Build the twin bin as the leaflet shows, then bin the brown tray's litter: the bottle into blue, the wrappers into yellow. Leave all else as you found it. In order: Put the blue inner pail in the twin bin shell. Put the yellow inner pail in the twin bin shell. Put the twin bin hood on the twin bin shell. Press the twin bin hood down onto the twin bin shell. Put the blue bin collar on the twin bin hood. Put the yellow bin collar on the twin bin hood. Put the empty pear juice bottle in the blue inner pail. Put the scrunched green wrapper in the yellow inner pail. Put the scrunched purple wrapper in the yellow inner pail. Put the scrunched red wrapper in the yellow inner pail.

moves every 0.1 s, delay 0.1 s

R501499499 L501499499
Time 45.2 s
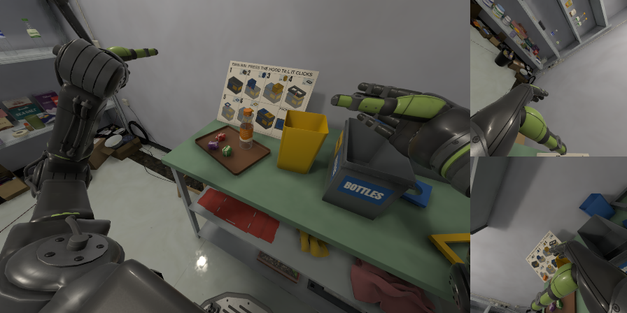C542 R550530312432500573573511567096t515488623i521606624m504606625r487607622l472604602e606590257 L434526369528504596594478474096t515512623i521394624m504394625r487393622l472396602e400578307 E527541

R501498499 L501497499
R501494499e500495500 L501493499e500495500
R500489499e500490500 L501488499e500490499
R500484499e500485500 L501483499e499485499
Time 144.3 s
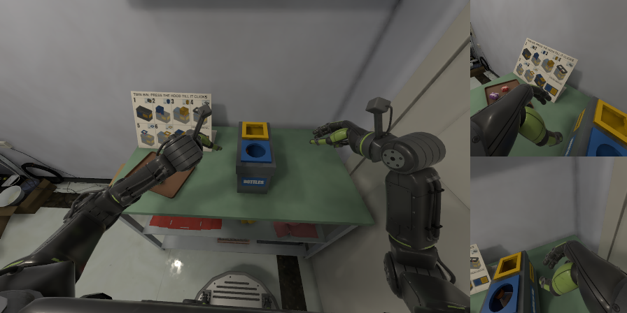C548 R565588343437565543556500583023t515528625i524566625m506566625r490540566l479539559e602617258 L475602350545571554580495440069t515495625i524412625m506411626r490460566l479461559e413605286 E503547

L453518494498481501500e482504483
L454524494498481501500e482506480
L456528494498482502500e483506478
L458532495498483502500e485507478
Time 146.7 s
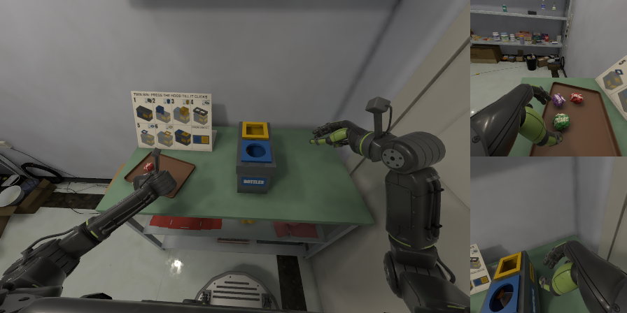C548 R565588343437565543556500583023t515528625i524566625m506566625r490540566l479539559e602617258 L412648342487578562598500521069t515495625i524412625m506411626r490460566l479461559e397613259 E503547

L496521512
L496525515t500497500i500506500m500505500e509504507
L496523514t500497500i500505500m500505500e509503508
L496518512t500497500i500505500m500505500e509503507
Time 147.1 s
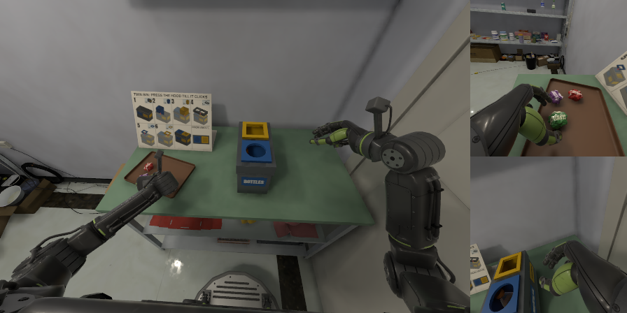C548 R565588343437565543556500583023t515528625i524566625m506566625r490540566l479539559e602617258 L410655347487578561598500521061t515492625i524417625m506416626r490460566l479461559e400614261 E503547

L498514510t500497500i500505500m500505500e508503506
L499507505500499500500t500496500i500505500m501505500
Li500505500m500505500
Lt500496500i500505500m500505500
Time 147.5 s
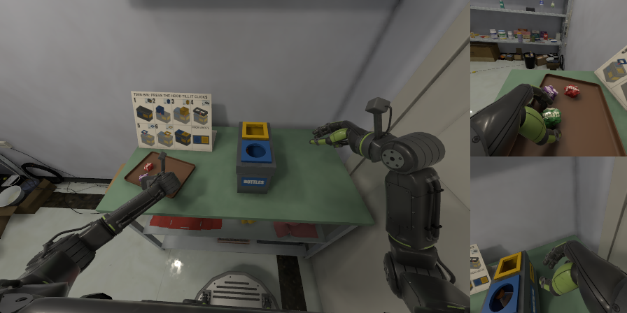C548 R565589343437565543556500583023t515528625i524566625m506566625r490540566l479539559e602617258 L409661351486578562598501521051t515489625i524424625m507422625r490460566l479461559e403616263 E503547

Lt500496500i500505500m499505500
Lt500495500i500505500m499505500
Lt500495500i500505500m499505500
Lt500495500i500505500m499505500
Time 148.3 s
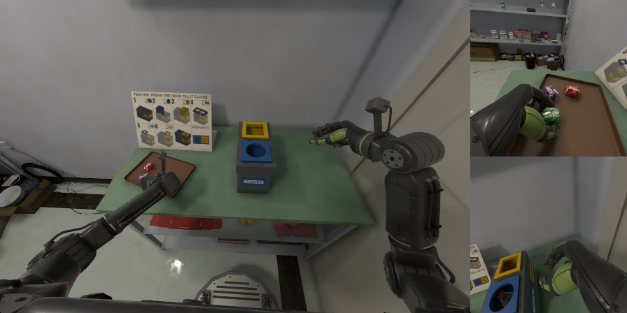C548 R565589343437565543556500583023t515528625i524566625m506566625r490540566l479539559e602617258 L408662351486578561598501522034t515481625i524433626m507430625r490460566l479461559e403616263 E503547

Lt501486497i499508498m499504499l501500497
Lt501488498m499505499r500500497
Lt501488497i499511497m500505499r500500497l501499497
Lr500500497
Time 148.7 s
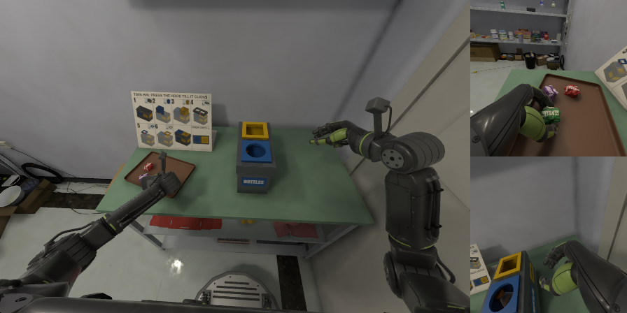C548 R565589343437565543556500583023t515528625i524566625m506566625r490540566l479539559e602617258 L409662351486578561598501522030t515477624i524432626m506431624r490460563l479461557e403616263 E503547

L500498498r500500497l500500498
L500484498i498511497r500500497l500500498
L500469499t502489498i498510497m499502500l500500498
L500463499t502491499i498509498m499500500r500499498l500499498
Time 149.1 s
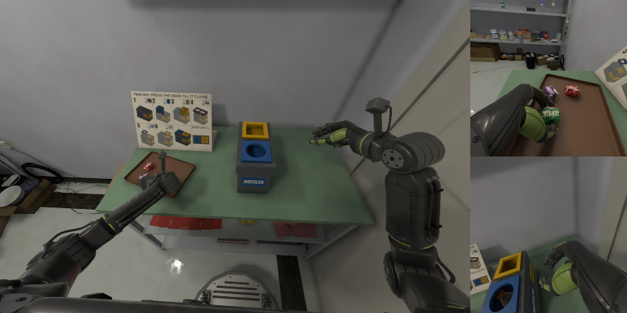C548 R565589343437565543556500583023t515528625i524566625m506566625r490540566l479539559e602617258 L409659351486578561598500522030t514478624i525433626m507433624r490460559l479460554e402615263 E503547

L500468499m500501500l500499498
L500482499t502489498r500499499
L499494499t502490498r499499499l500499499
hold
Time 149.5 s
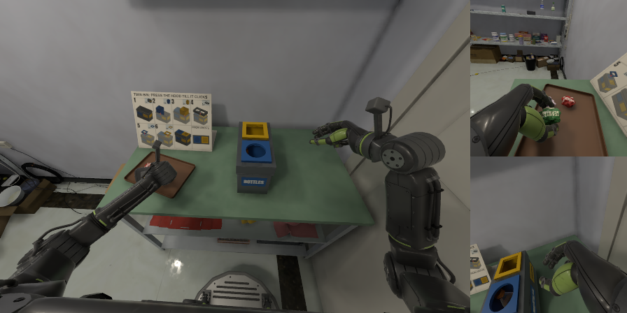C548 R565588343437565543556500583023t515528625i524566625m506566625r490540566l479539559e602617258 L409647351486578561598500522030t515478624i524433626m506432625r490459557l478459552e400613264 E503547

Lt502491499m500501500r499499499
L502497500500501500500r500499499
L512489503501506500500e497495504
L524480506502512499500
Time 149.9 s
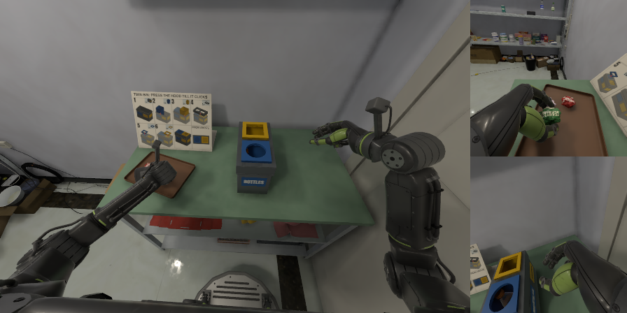C548 R565589343437565543556500583023t515528625i524566625m506566625r490540566l479539559e602617258 L409647351487578561598500521030t515478624i524433626m506432625r490458556l478458551e400612264 E503547

L532473508502516499500
L535470509502517498500
L537468511502518498500
L537469511502519498500e501492513
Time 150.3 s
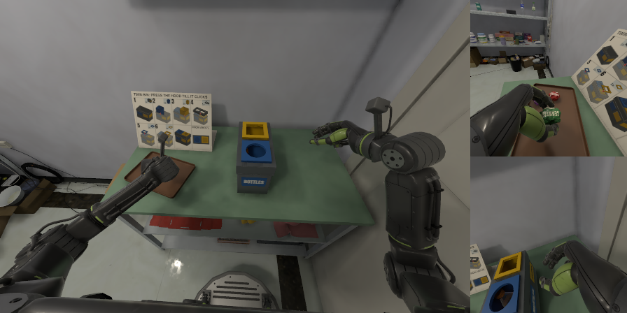C548 R565588343437565543556500583023t515528625i524566625m506566625r490540566l479539559e602617258 L422637355501576565600498500030t515478625i524433626m506432625r490458556l478458551e399610267 E503547

L537469511502519498500e502491514
L537469511502519498500e504491514
L537468511502519498500e506491515
L536469510503518499500e506491516
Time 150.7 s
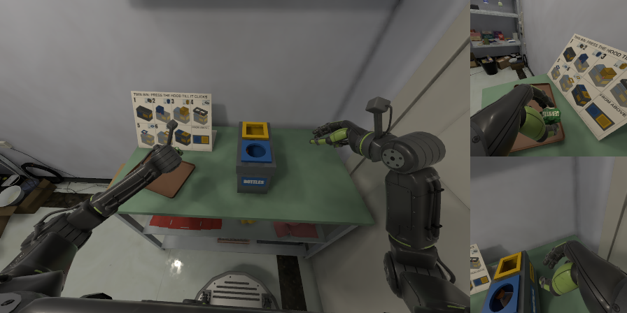C548 R565588343437565543556500583023t515528625i524566625m506566625r490540566l479539559e602617258 L439624361522574563596496472030t515478625i524433626m506432625r490458556l478458551e400606273 E503547

L537470511503518498500
L538472511502519498500
L536476511502518498500
L536481512502518498500t502488498i499510497
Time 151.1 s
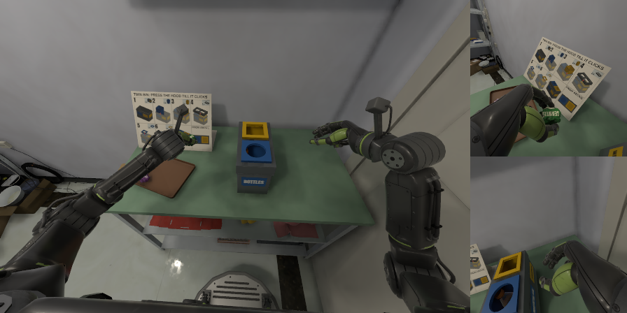C548 R565588343437565543556500583023t515528625i524566625m506566625r490540566l479539559e602617258 L456611366540572557585495447030t515478625i524433626m506432625r490458556l478458551e404603280 E503547

L537485512502518498500t502487497m500502499e510493514
L537489511503518498500t502486497i498511497e510493513
L537493511503519498500
L537497512502519498500
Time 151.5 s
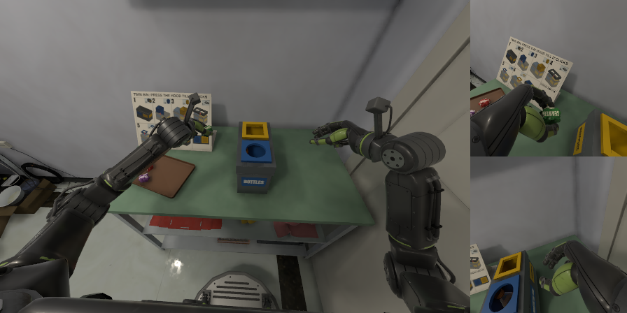C548 R565588343437565543556500583023t515528625i524566625m506566625r490540566l479539559e602617258 L472605372556569546567495426030t515478624i524433626m506433625r490458556l478458551e408600286 E503547

L536498512502518498500
L537499512502518498500
L538500512502518498500
L538500512502518498500
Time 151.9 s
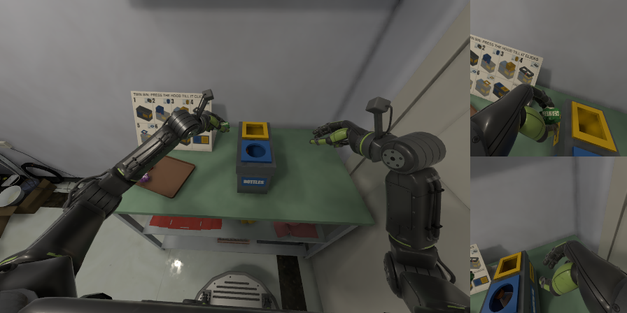C548 R565588343437565543556500583023t515528625i524566625m506566625r490540566l479539559e602617258 L489604377569566530544495410030t515478624i524433626m506433624r490458556l478458551e415598292 E503547

L537500512503518499500e521488516
L537500512503518499500
L538500513502519498500
L536502512502518498500
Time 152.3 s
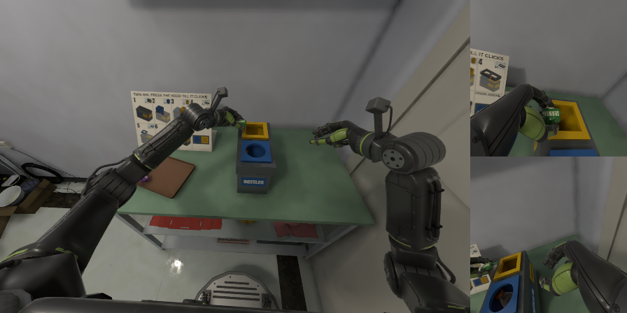C548 R564588343437565543556500583023t515528625i524566625m506566625r490540566l479539559e602617258 L506604383576564513518498402030t515478624i524433626m506433624r490458556l478458551e424594298 E503547

L528510509502513499500
L518516506501508499500
L507512502
L500504499500501500500
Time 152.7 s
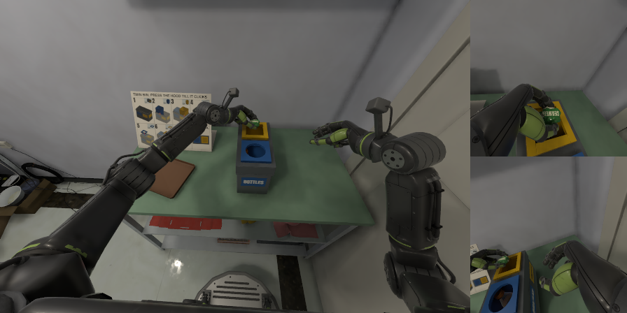C548 R564589343437565543556500583023t515528625i524566625m506566625r490540566l479539559e601617257 L519608387579562498497500400030t515478624i524433626m506433624r490458556l478458551e436591303 E503547

L498500499t503491499i499509498m500499501
hold
Li499510497
Lt501493499i499507498
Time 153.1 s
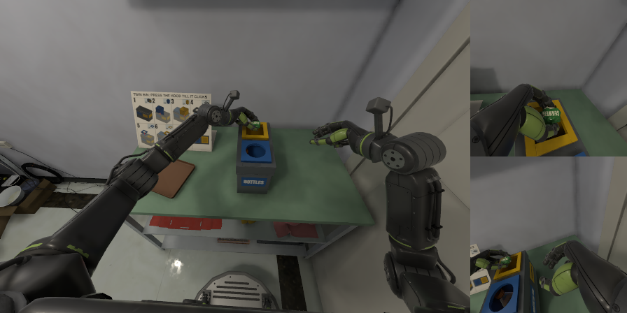C548 R564588343437565543556500583023t515528625i524566625m506566625r490540566l479539559e602617258 L519609387579562497496500400031t515478625i524433626m506432625r490458556l478458551e437591303 E503547

Lt500498500i499502500
L499499498t500501500i500499500m500499500
Lt500503500i500497500m500497500
Lt500505500i500495500m500495500
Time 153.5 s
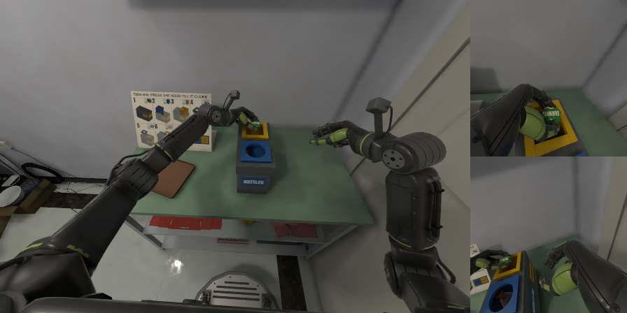C548 R564589343437565543556500583023t515528625i524566625m506566625r490540566l479539559e601617258 L519609387578562497496500400032t515479625i524432626m506431625r490458556l478458551e437591303 E503547

Lt500515499i499481499m500484500r500500503l501502502
Lt500514499i499481499m500483500r500501504l501502505
Li500487499r500500505l500501504
Li500496500r500500504l500501503
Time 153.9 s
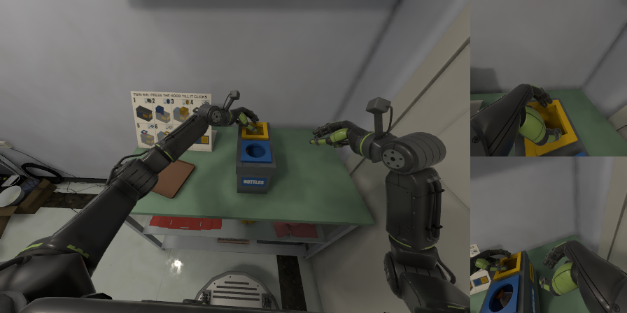C548 R564589343437565543556500583023t515528625i524566625m506566625r490540566l479539559e601617258 L519609387578562497496500400060t515491624i524416626m506417626r490458559l479460553e437591303 E503547

Lt500501500r500500503
Ll500500502
Lr500500502l500500502
hold
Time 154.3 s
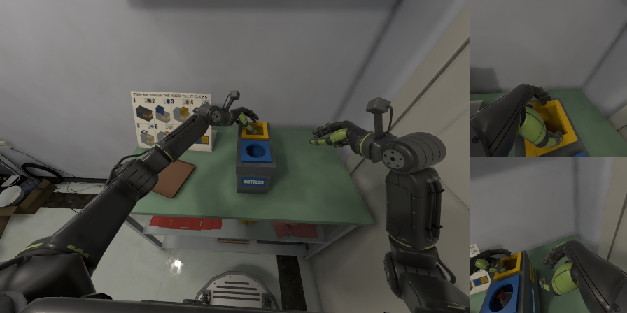C548 R564589343437565543556500583023t515528625i524566625m506566625r490540566l479539559e601617258 L519609387578562497496500400068t515495624i524412626m506412625r490458563l478461557e437591303 E503547

Ll501500502
Lr500501501
hold
L498496499r500501501
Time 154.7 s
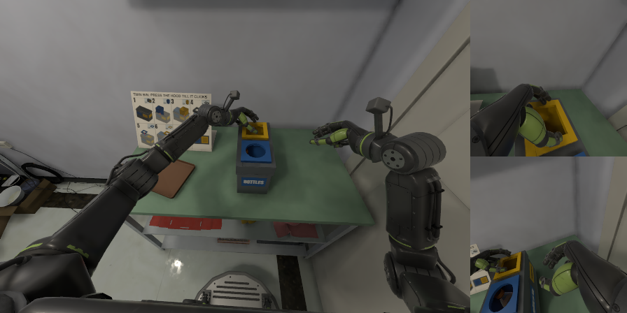C548 R564589343437565543556500583023t515528625i524566625m506566625r490540566l479539559e601617258 L519609387578562497496500400068t515495624i524412626m506412625r490458564l479461559e437591303 E503547

L493485498r500501501
L485476496500499500500
L469487491500496500500
L456505487500494501500
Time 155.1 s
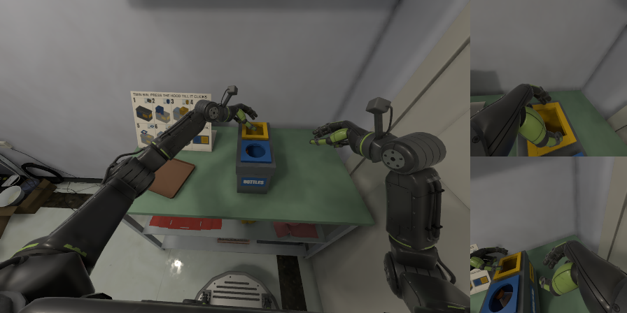C548 R564589343437565543556500583023t515528625i524566625m506566625r490540566l479539559e601617257 L516604387578562498497500400068t515495624i524412626m506412625r490460566l479461559e434590303 E503547

L449516485499494501500
L450516485499494501500e459509478
L450517485500494501500
L450517485500495501500
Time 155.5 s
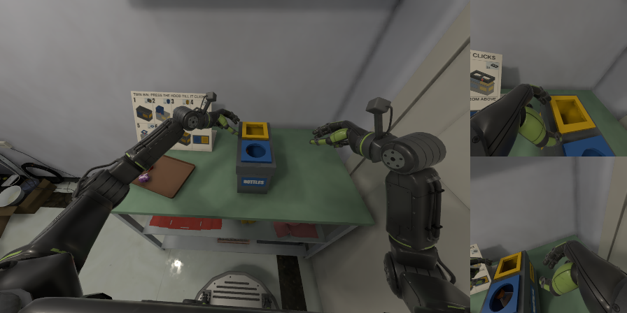C548 R564588343437565543556500583023t515528625i524566625m506566625r490540566l479539559e602617258 L497609381577563505507499400068t515495624i524412626m506412625r490460566l479461559e417595295 E503547

L451517485499495501500
L451516486499494501500
L451516486499494501500
L451517486500494501500
